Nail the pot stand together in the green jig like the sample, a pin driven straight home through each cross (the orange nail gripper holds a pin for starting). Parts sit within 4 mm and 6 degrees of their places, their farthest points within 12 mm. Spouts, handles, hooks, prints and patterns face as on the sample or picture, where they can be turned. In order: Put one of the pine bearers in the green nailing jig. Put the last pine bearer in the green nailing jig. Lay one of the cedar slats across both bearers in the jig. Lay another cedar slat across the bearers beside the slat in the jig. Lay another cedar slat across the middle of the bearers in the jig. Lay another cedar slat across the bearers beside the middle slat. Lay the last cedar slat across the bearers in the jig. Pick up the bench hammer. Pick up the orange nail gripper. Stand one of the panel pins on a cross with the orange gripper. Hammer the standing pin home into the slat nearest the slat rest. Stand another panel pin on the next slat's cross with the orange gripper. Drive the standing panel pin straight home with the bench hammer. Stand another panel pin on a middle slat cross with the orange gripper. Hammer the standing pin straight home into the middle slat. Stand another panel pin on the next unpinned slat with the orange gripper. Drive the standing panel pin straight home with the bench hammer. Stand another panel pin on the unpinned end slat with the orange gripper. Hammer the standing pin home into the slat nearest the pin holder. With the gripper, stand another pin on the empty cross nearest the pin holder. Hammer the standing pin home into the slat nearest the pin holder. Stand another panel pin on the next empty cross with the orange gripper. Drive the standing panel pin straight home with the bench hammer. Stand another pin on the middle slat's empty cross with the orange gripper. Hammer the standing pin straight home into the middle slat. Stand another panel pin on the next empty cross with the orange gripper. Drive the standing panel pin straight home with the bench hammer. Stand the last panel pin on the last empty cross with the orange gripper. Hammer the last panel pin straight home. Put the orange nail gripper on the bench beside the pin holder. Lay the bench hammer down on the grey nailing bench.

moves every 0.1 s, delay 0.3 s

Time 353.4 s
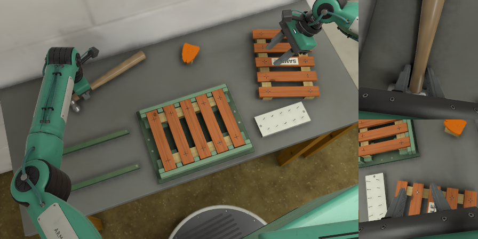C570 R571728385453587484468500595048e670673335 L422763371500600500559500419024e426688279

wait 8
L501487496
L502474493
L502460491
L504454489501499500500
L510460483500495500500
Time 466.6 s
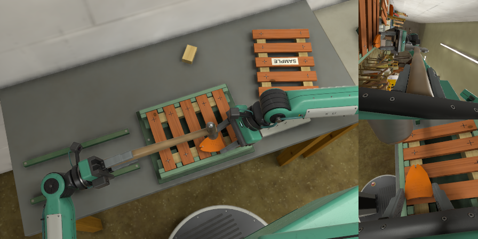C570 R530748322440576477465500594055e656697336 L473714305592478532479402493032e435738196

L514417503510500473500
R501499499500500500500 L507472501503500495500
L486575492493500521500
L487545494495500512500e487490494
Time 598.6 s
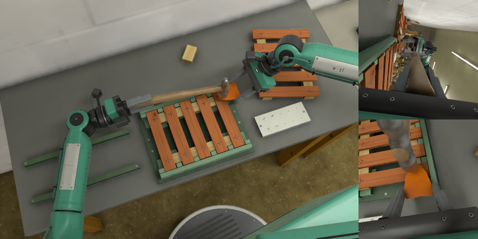C570 R544749365442579480467500594055e660689337 L484726352594488532489401498032e430729240

R497499499501500499500 L500449500506500482500e511506504
L505454500504500487500e507504503
L493500495500500499500e499500499
L489521494498501504500e496498498
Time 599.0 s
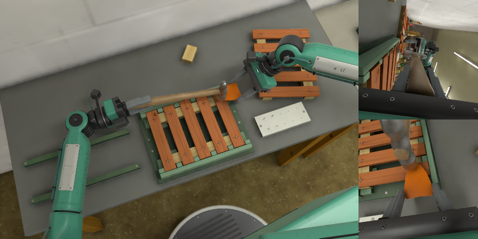C570 R545749365443579479467500594055e660689337 L482730351594493532493400499032e429728240

R499499499500500499500 L494506497500500499500e501500501
Le506503502
Le505504502
Le504503503
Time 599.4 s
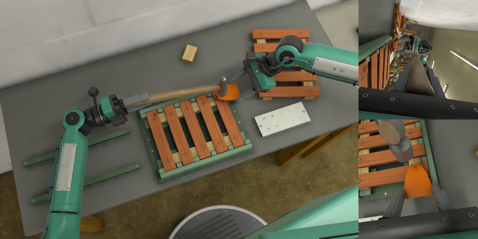C570 R545749365442579480467500595055e660689337 L480727351594492532492400499032e428728239

Le504502503
Le505502503
Le505503503
L504487502502500494500
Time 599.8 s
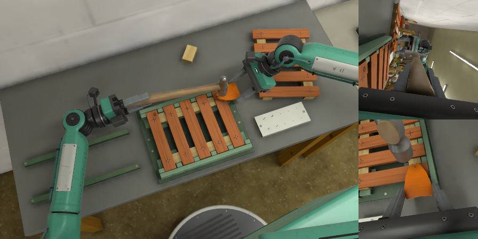C570 R545749365442579480467500595055e660689337 L480727351594491533491400498032e428728239

L512469507504500488500
L517454510505500483500
L517451507506500482500
L504501500501500499500
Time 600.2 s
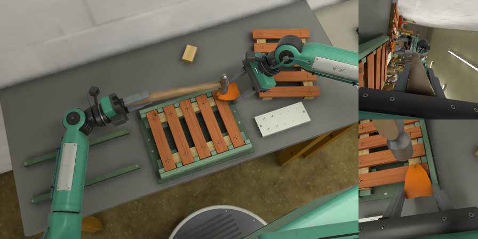C570 R545749365442579480467500595055e660689337 L482724352594488532488401497032e428728239

L483592492490501527500e480487496
L481580492491500523500e480487495
L504457501505500485500e510505505
L515433503507500479500e515509507
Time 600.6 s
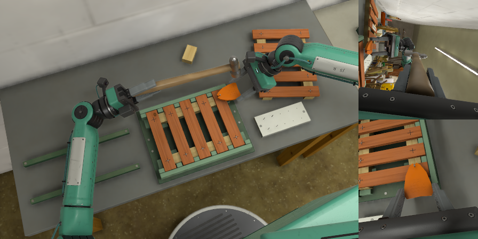C570 R545749365442579480467500595055e660689337 L486719354593481532482402495032e435731243

R503500498501500499500 L494531495497501509500e496497500
L483577491492500521500e487492495
L492492497501500496500e501500500
L504444501506500483500e510506503
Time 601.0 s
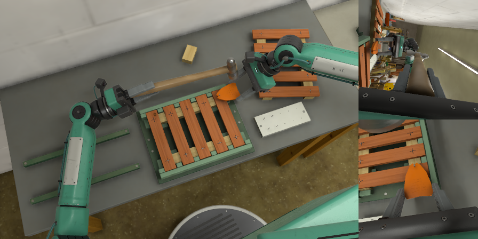C570 R545749365442579480467500595055e660689337 L486719354593481532481402495032e432730243

L497476497503500492500e503502501
L491518494498500503500e498499498
R499499499500500499500 L491515496e498499499
L497501498e503502501
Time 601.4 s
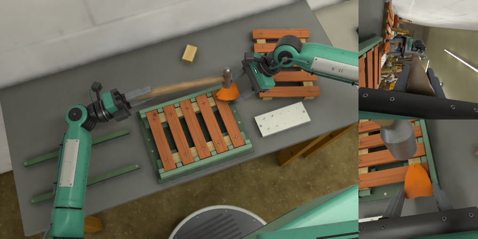C570 R545749365443580481467500594055e660689337 L483721353593484532485401496032e430728242

Le505504502
Le505503503
Le505502502
Le505502502
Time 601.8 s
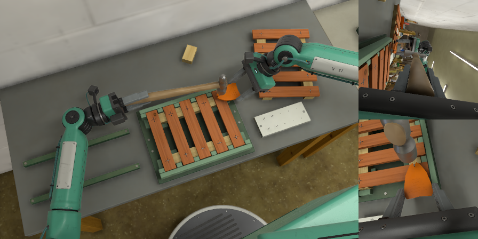C570 R545749365444580480467500594055e660689337 L480727352594491533491400498032e428728240

R500499498
hold
hold
hold
L508478501503500491500
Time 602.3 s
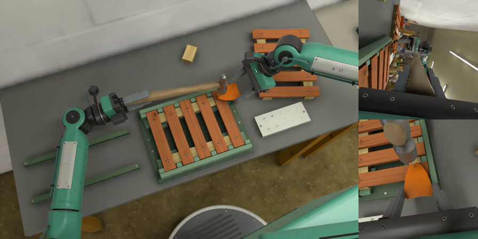C570 R545749365444580481467500595055e660689337 L480727352594491533491400499032e429728240

L516458504505500485500
L518448504506500482500
L512466502504500487500
L494544497496501511500
L478607492489501531500e477485495
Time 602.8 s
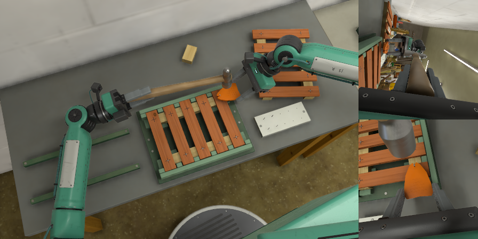C570 R545749365444580480467500594055e660689337 L483719353593482532482402495032e431729242

L491529496497500508500e489493498
L512417504509499474500e516509507
L508471500503500493500e504502503
R503499498501500499500 L485573491492501521500e489492497
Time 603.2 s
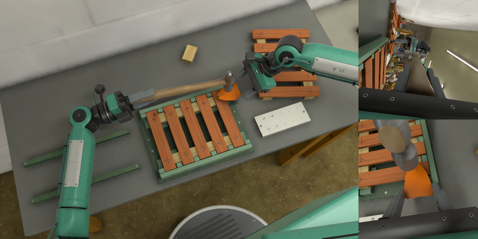C570 R545749365444580480467500594055e660689337 L483734353595497532497400501032e430728242

R499499499 L485547493495500513500e491495496
L500449500506500483500e509505503
R499499499500500499500 L505454499505500487500e506504502
L493499495500501499500e500500500
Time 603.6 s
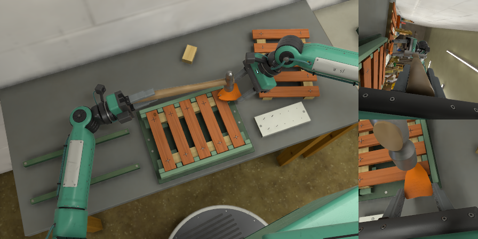C570 R546749365444580481467500594055e660689337 L483734353594497533497400501032e429728241

L490521495e497498499
L494507497500500500500e501500501
Le505503501
L501497498e505503502
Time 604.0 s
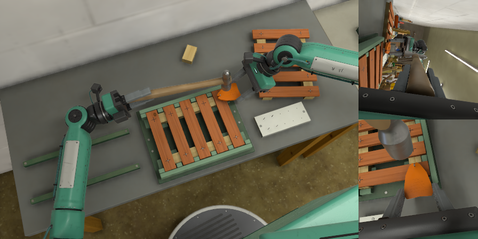C570 R545749365445581481467500594055e659689338 L482725352594489532489401498032e429728241

Le505503503
hold
hold
L509477503503500490500
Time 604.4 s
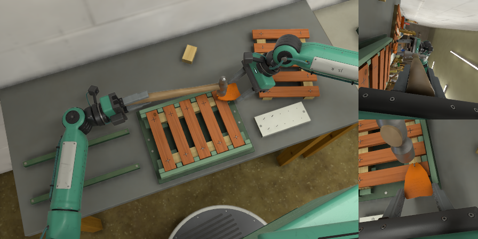C570 R545749365445581481467500594055e659689338 L480727352594492532492400498032e428728240

L517457508505500484500
L519447508506500481500
L513465504504500488500
L494544497495500512500
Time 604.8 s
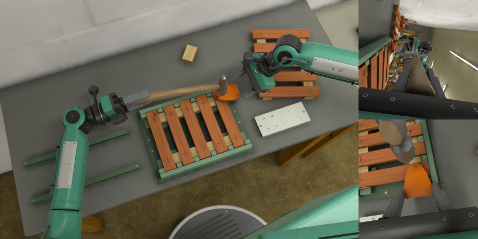C570 R545749365445581481467500594055e659689337 L481725353594488532489401497032e429728241

L478607491489500531500e477485494
L491529495497500507500e490493498
L513415504509500473500e517508509
R501500499 L507471500503501493500e505502504
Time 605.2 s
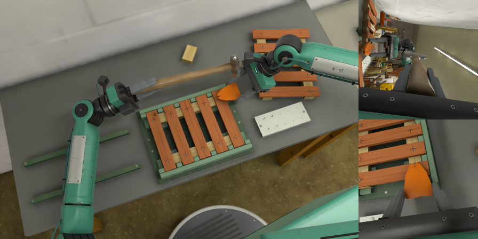C570 R545749365445581481467500594055e659689338 L486718355593480532481402495032e434730244

L485572491493501520500e489493497
L486546493495500513500e490495496
L500449501506500484500e508505503
R498500498501501499500 L504453500505500487500e506504503
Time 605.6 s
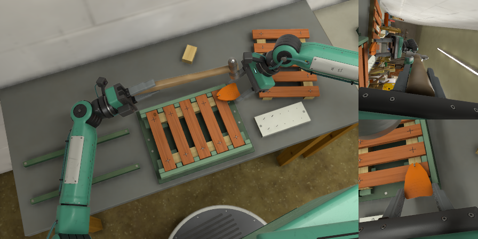C570 R545749365445581481467500594055e659689338 L486718355593480532481402495032e432729244

R498500498501501500500 L493501495500500498500e501500499
L489521494498500504500e497498498
Le501500501
L499498498e505503502
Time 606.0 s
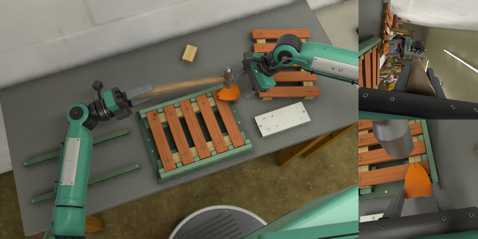C570 R545749365446582481467500594055e659689338 L483721354593484532485401496032e430729243

Le505503502
Le504503503
Le504503503
L499497499e504502503
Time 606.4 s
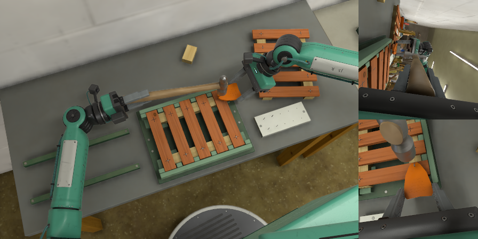C570 R545749365446582481467500594055e659689338 L481727353594491533491400498032e429727241

L499497499500500497500e505502503
R498499498500500499500 Le505502502
hold
hold
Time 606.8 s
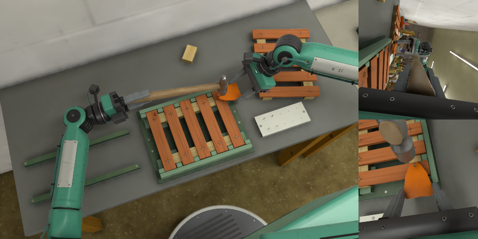C570 R545749365446582481467500594055e659689338 L481727353594491533491400498032e429727241

hold
R500499499
L501496498
R500497499 L500491498
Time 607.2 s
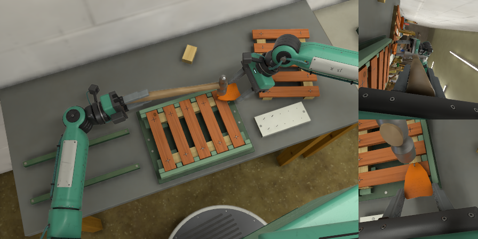C570 R545749365447582481467501594055e659689338 L480727353594491533491400499032e429727241

R500494499 L500487499
R499489499 L499484499
R499487498 L500486499
R500491498 L500490498
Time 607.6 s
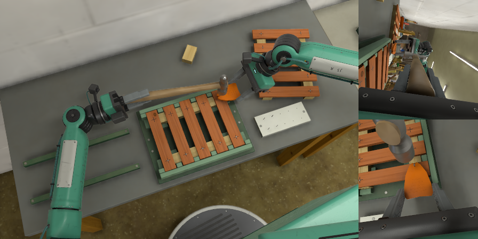C570 R545749365447582481467501594055e659689338 L480726353594491533491400499032e428727241

hold
R500499499
L500497499
hold
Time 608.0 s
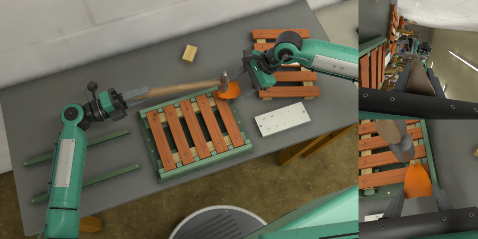C570 R545745365447583481467501594055e659687338 L481722353594491533491400499032e427726241

hold
R494498489 L492497492
R488498479500500501500 L483498484
R481499468500500502500 L472498475500500498500
R477499462500500502500e492507503 L466498469500500499500
R475499458500500502500e490509504 L463498466500500500500
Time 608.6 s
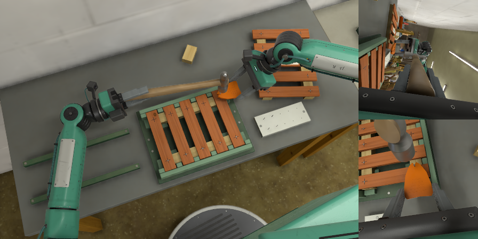C570 R544745364447582481467501594055e659688338 L480722352594491533491400499032e427726240

R477501461500500502500e489512503 L463498466
R484509473499499502500 L462498466500499499500
R493516487 L464498468500499499500
R499517495 L469505472500500499500
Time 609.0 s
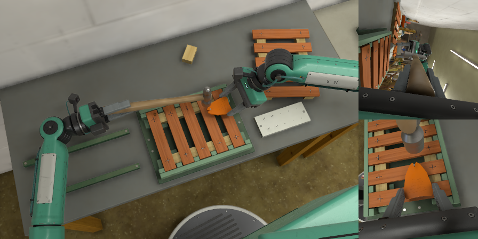C570 R535745349445581481467500595055e656690339 L466722341595494532494400499032e420724229

R501512498501500500510 L477512479500500498500
R501506499 L488521488
L496526495e504504501
R501500500 L501527498e506506505
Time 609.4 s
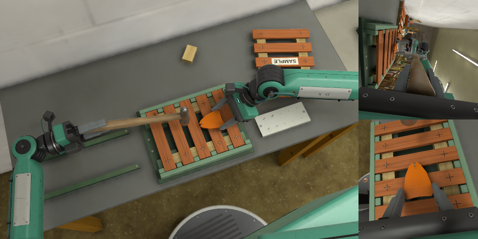C570 R531751341443580480467500594055e654695339 L451723328595497532497400500032e414721217

R502498500 L501522500e507507506
R507489501 L502516499e508508506
R510478502500501499500 L502509499e507506505
R500470499501503497500 L501503499e505504504
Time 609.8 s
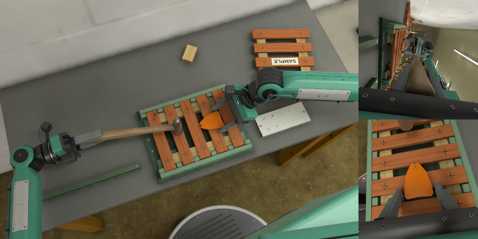C570 R531752341444580480467500594065e653696338 L447734324595497533497400500032e415721216

R485465495502505494500 L501499499e504503503
R471463492502506491500 Le503503503
R464463489502507490500
R460464487502508490500
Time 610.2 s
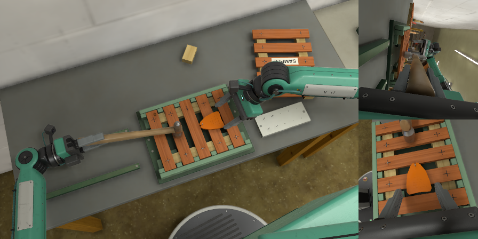C570 R533745342445581482468500595065e655692339 L448740325594497533497400500032e416723217

R460467487503507491500
R456476485502506492500
R453488484501504494500
R450501484501502497500e437503507
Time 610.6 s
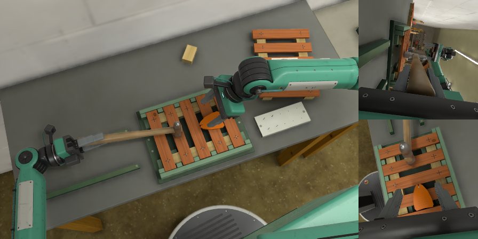C570 R519730338455589489478501598065e636693350 L447740325594497533497400501032e416723217

R449510485 Le503502503
R450515485 Le503503503
R453517485
R461518488
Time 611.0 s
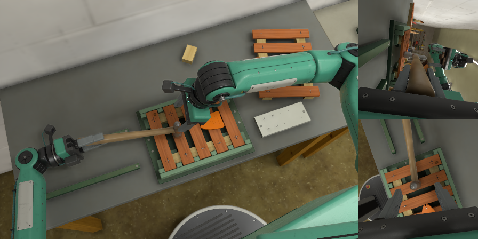C570 R498724332463593494484500599065e607693357 L447740325594497533497400501032e416723217

R471521492
R481524496
R488525497
R492525498
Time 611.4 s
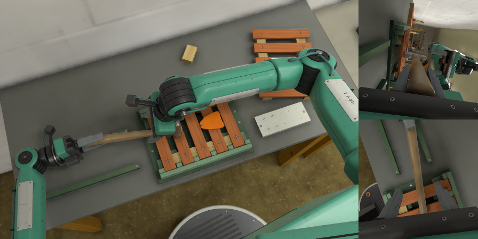C570 R478731326464593494484500599065e586697354 L447740324594497533497400501032e416723217

R493521498
R496512499
R499505499
hold
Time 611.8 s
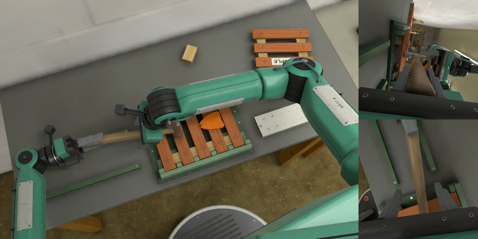C570 R471742325463593494484500599065e581702351 L447740325594497533497400501032e416723217

hold
R502498499500500500460
R502498499500500500460
R501499500500500500460
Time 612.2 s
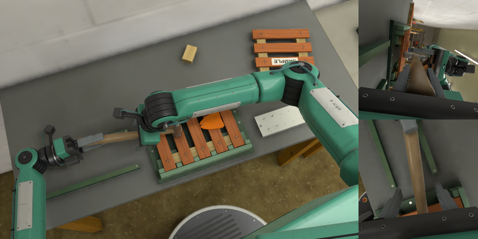C570 R469746325463593494484500599065e580703350 L447740324594497533497400500032e416723217

R501499500500500500461
hold
hold
hold
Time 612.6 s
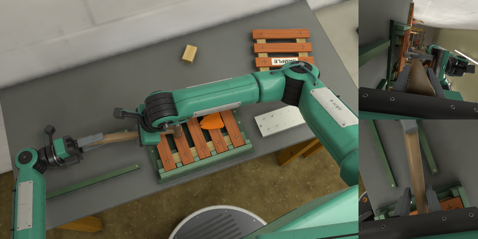C570 R469746325463593495484500599021e580703350 L447740324595497532497400501032e416723217

hold
hold
hold
L502498500500500501512
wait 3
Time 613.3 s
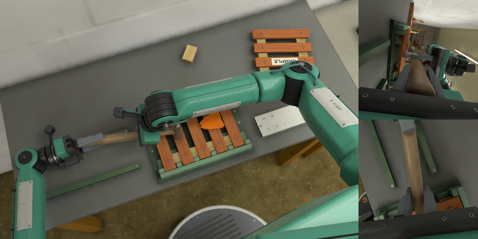C570 R469745325463593495485500599020e580703350 L447740324595497532497400501032e416723217

hold
hold
L502499499500503500500
L503498499500508500500
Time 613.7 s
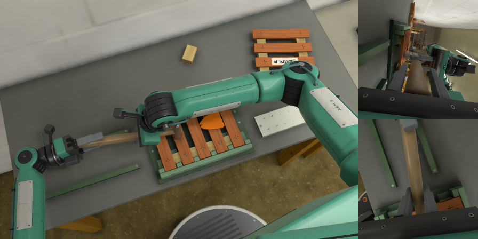C570 R469746325463593494484500599020e580703350 L447740324595498532498400501044e416723217

L503498499500512500500
L503498499501513500500
L504499499501510500500
hold
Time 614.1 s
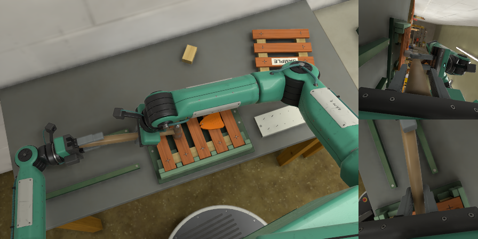C570 R469746325463593494484500599020e580703350 L448740324596498527498400501044e416723220

L502499498
L501499498
L501499499500500500460
L501499500500500500460
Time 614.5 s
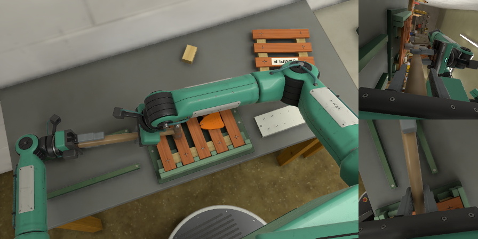C570 R469746325463593494485500599020e580703350 L448740324599497514497400500044e417722228

L501499500500500500460
hold
hold
hold
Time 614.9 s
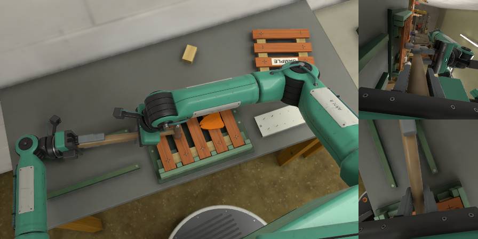C570 R469745325463593494484500599020e580703350 L448740324599498514498400500032e417722227

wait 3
L502498500
L503498500
hold
hold
R501499499500500500540
R501499499500500500540
R501499499500500500538
hold
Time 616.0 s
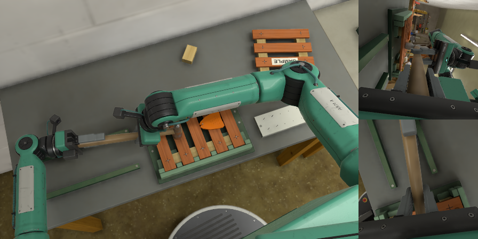C570 R469745325463593494485500599020e580703350 L448740324599498514498400500032e417722227

hold
R502499500
R504493500
R508483500
R515471502500500501500
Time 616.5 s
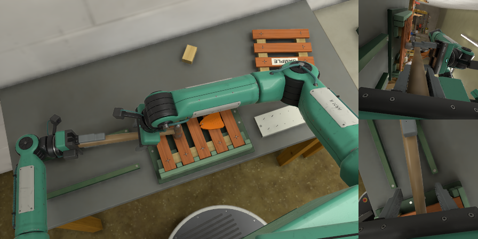C570 R469745325463593494485500599064e580703350 L448740324599498514498400500032e417722227

R523463504500499502500
R531464507499497504500
R541472509498494507500
R547479511497493509500
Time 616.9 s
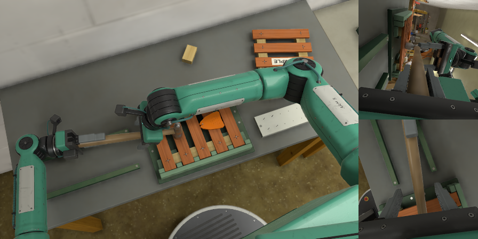C570 R472739325463593494485500599064e582701352 L448740324599498514498400500032e417722227

R549482512497492511500
R549486512497492511504
R550492512498493510500
R548502512498495509500
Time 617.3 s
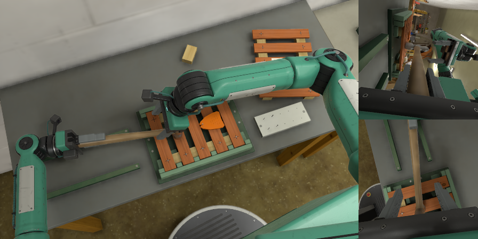C570 R488726329455589489478500597064e602697355 L449740324599498514498400500032e417722227

R545515512498497507500
R543525512498499506500 L502494500
R540531512498499505500 L501484500
R538533511498500505500 L500472499
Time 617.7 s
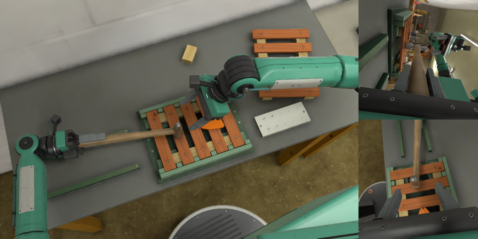C570 R509723334443580481468499595068e632695350 L449740324599498514498400500032e417722227

R537532510498500505500 L500463499
R532528509499500504500 L500463499
R524521507499500503500 L500470499
R515513505 L500481499
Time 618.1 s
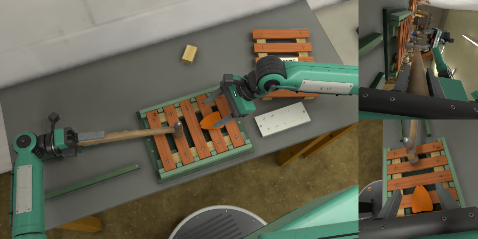C570 R526736340437574478467500594068e653694340 L449734324599501514500400501032e415720226

L500490499
R501500499
L500498499500500496500
hold
